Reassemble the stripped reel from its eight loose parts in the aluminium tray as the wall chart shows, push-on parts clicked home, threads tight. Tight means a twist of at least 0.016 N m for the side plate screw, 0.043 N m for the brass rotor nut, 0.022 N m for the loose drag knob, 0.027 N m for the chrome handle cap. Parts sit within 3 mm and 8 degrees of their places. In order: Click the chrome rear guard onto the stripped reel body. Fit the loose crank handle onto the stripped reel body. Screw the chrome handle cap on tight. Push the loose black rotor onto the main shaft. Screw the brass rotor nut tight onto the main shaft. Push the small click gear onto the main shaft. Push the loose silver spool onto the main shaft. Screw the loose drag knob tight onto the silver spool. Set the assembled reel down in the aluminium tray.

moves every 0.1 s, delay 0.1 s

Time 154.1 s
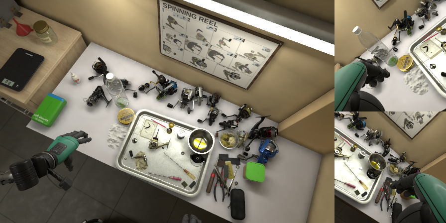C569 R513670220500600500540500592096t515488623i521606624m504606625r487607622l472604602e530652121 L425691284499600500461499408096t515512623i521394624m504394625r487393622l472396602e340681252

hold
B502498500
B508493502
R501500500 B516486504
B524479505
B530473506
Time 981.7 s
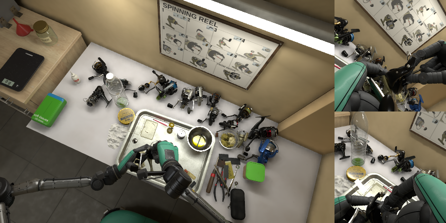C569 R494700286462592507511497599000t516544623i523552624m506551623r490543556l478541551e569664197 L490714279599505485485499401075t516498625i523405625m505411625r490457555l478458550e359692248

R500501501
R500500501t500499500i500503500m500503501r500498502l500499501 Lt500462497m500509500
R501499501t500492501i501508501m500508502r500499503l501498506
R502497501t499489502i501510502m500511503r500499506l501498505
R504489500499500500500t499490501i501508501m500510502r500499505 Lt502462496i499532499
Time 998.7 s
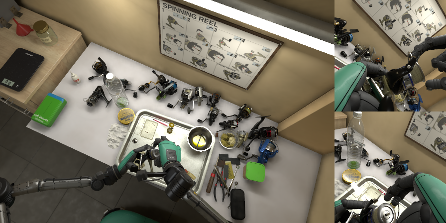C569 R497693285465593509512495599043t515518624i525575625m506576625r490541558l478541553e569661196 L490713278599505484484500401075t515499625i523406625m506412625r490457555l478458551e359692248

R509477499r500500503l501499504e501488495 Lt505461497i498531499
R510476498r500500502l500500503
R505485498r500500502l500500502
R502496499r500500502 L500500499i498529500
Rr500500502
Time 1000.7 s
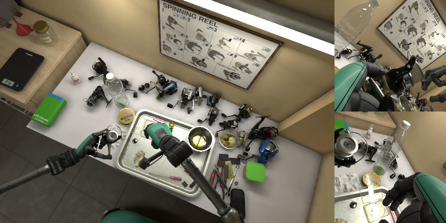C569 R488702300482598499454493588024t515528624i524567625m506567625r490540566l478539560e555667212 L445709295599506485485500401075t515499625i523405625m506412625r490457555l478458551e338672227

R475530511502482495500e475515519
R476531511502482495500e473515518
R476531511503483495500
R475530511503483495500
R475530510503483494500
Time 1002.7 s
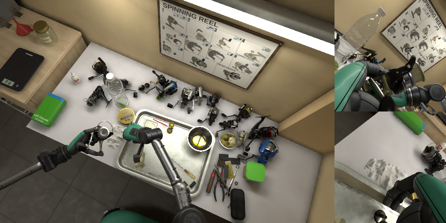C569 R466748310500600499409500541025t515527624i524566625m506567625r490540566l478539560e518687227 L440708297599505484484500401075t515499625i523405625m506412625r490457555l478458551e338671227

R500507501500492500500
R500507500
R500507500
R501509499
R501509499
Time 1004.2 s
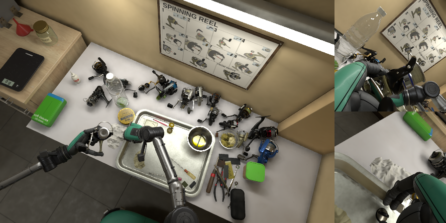C569 R467750311499600500406499534025t515527624i524566625m506568626r490540566l478539560e515687227 L441708297599505484484500401075t515499625i524406625m506412625r490457555l478458551e338671227

R502502498
R502503498
R502504499m500501500
hold
Rm500499499
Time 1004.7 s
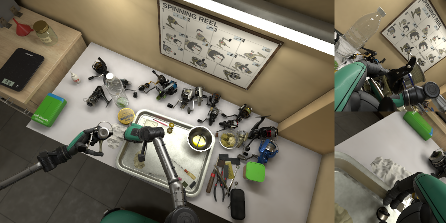C569 R467750310499600500406499534025t515527624i524566625m506569626r490540566l478539560e515687227 L440708297599505484484500401075t515499625i524406625m506412625r490457555l478458551e338671227

hold
Rm500498500
hold
R501501499
R501498499m500498500
R501495499
R500493500
hold
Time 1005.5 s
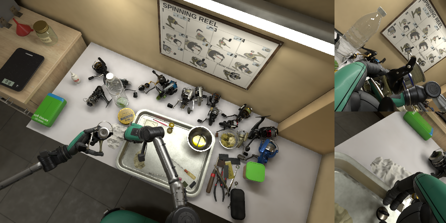C569 R467749310500600499406500534024t515527624i524566625m506566626r490540566l478539560e516687227 L441708297599505484484500401075t515499625i524406625m506412625r490457555l478458551e338671227

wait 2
Rm500499499
Rt500506499i500497499m500496498r500500499l501500499
R501500499t500500501i500499500m500499499r500500499
Rt500506499i500497499m500497499 Lt506461496i497529499
R501502499t500498501i500501501m500502501r500500501
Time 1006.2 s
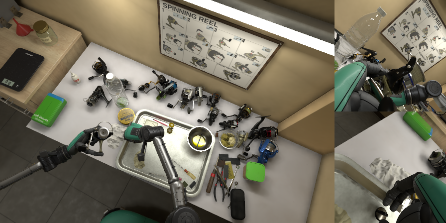C569 R468748310500600499406500534020t515529624i524565625m506564624r490540565l479539559e516687227 L440708297599505484484500401075t515499625i524406625m506412625r490457555l478458551e338671227

R500504499r500500501 Li498528500
R500506500
R500506500
R500505500 Lt503462496i498530499
hold
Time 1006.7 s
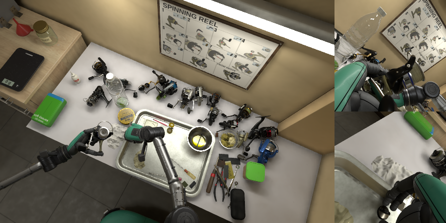C569 R468751310500600499406500534022t515528625i524566626m506565625r490540566l479539559e515688227 L440708297599505484484500401075t517498625i523406625m506412625r490457554l478458550e338671227

hold
Li498528500
hold
Rm500502501
R500501499
R501501499 Lt502462496i498529499
R502501498m500503501
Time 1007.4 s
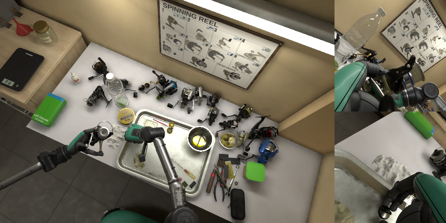C569 R468751310500600500406500534022t515528625i524566626m506565625r490540566l479539559e515688227 L441708297599505484484500401075t516499625i523405625m505412625r490457554l478458551e338671227

R504501498
R505502498 Li499527500
R506502498
R506502497 Li498528500
R506502498t500498500i500501500m501503501 Li498530499
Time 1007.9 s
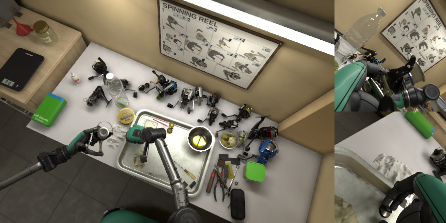C569 R470751309500600500406500534023t515528625i524566626m506566625r490540566l479539559e518689226 L440708297599505484484500401075t516499625i523406625m506412625r490457555l478458551e338671227

R503501499
R500501500
R498500500 Lt502461497i498528500
R497500500
Rm500503501
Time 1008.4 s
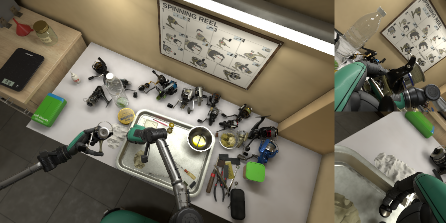C569 R470751309500600500406500534026t515526625i524567626m507567625r490540566l479539559e518689226 L441708297599505484484500401075t515499625i523406625m506412625r490457555l478458551e338671227

R499500500 Li498530499
hold
Rm499502501
hold
hold
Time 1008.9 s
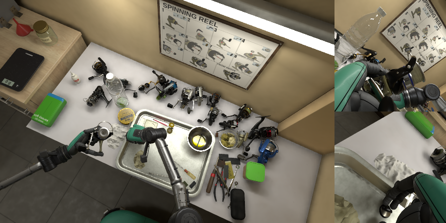C569 R470751309500600500406500534026t515526625i524567626m506568626r490540566l479539559e518689226 L440708297599505484484500401075t515499625i523406625m506412625r490457555l478458551e338671227

Rm500501500
hold
hold
R502501499
R504501498m500500501
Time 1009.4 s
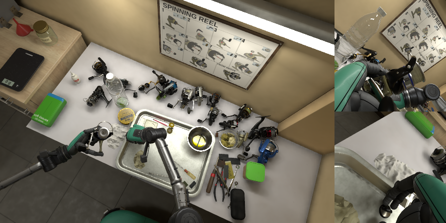C569 R470751309500600500406500534026t515526625i524567626m506569625r490540566l479539559e518689226 L440708297599505484484500401075t515499625i523406625m506412625r490457555l478458551e338671227

R506501498
R506501497
R507502497m500499500
R506500498
R504498499
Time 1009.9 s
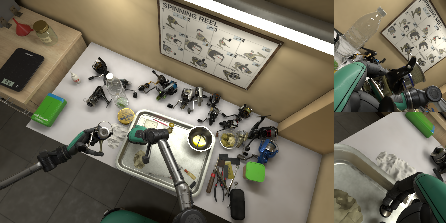C569 R472751308500600500406500534026t515526625i524567626m506568625r490540566l479539559e522689225 L440708297599505484484500401075t515499625i523406625m506412625r490457555l478458551e338671227

R502496500e503494501
R500494500
R498494500
R496496500
R496498501
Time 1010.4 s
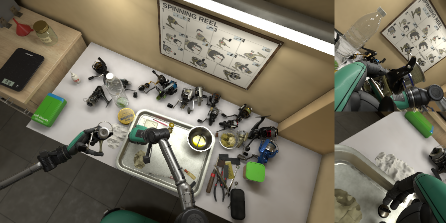C569 R472749308500600500406500534026t515526625i524567626m506568626r490540566l479539559e522687226 L441708297599505484484500401075t515499625i523406625m506412625r490457555l478458551e338671227

hold
hold
hold
R499500500t500499500i500501500m500501500
R498501501
R497501501
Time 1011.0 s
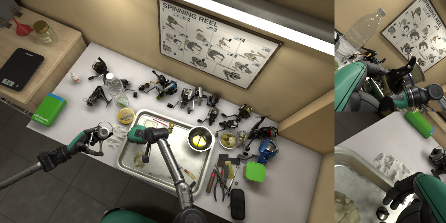C569 R471749309500600499406500534027t515526625i524568626m506568626r490540566l479539559e521687226 L441708297599505484484500401075t515499625i523406625m506412625r490457555l478458551e338671227

R497502501
R498503501
R499505500
R500505500
R500505500
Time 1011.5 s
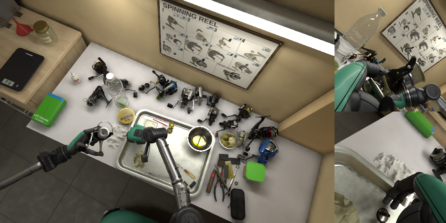C569 R470751309500600499406500534028t515525625i524568626m506569626r490540566l479539559e518688226 L440708297599505484484500401075t515499625i523406625m506412625r490457555l478458551e338671227

R500503500
hold
hold
R500500499t500506500i500494500m500494500
hold
Rt500506500i500494500m500494500
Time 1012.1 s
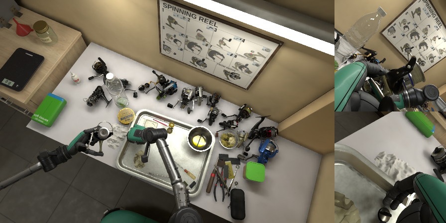C569 R470752309500600499406500534020t515529625i524564626m506564626r490540566l479539559e518688226 L440708297599505484484500401075t515499625i523406625m506412625r490457555l478458551e338671227

Rt500505500i500494500m500494500
Rt500500499i500498500m500494500
R501500500t500503499i500497499m500499499 Lt504461496
Rt501508497i499496498m500498498r500500499l500500499
Rt501510497r500500497l500500498
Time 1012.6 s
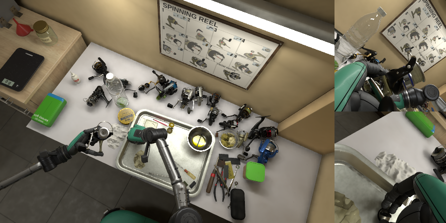C569 R470752309500600499406500534014t515531624i524560626m506561625r490540566l479539559e518688226 L440708297599505484484500401075t515499625i523406625m506412625r490457555l478458551e338671227

Rt501509498l500500497
Rt500504499m500498499r500500497 Li498528499
Rt500504499i500497499r500500497l500500498
Rt501505499m500497499r500500497l501501498
Rt501507498i499497499m500496498r500500497l501501498
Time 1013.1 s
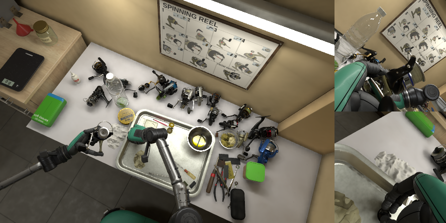C569 R470752309500600499406500534008t515536623i524558624m506560625r490540561l479540555e518688226 L440708297599505484484500401075t516499625i523406625m506412625r490457555l478458551e338671227

Ri499497499r500500497l500501498
Rt501507498l500500498
Rr500501498l500500498
Rl500501498
R500498499r500501498
R500493499
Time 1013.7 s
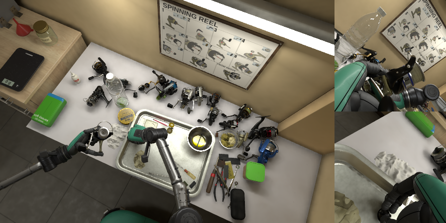C569 R470752309500600499406500534007t515536623i523557624m506560625r490541557l478541552e518688226 L440708297599505484484500401075t516499625i523406625m506412625r490457555l478458551e338671227

R500489500
R500487500r499502499
R500487499
R500487499
R500487500
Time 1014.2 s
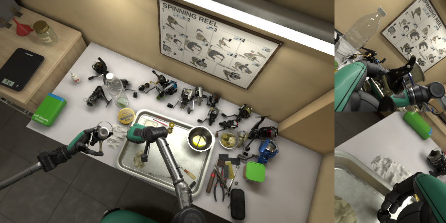C569 R470746309500600500406500534007t515536623i523557624m506560625r490543556l478541551e521686227 L440708297599505484484500401075t516499625i523406625m506412625r490457555l478458551e338671227

R500487500
R500490499
R500494499
hold
hold
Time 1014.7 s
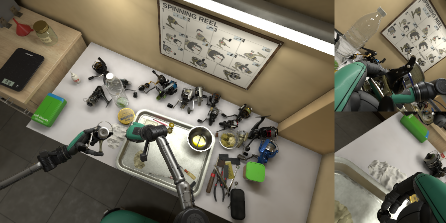C569 R470742309500600500406500534007t515536623i523557624m506560625r490543556l478541551e522685227 L440708297599505484484500401075t516499625i523406625m506412625r490457555l478458551e338671227

hold
R507483495500498502500
R515467489501496503500
R520456486501495504500e536486491
R520457485501495505500e532486491
R519456486501495505500e528487491
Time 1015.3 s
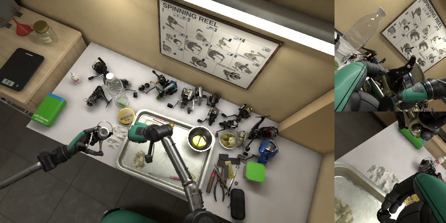C569 R476729306496600501404496529007t515536623i523557624m506560625r490543556l478541551e534680224 L441708297599505484484500401075t516499625i523406625m506412625r490457555l478458551e338671227

R519458486501495505500e525489491
R519458486500495505500
R520459485500494505500 L503499498t502462496m500509499
R521461483501493506500 L516500493
R522463482501493506500 L531502488
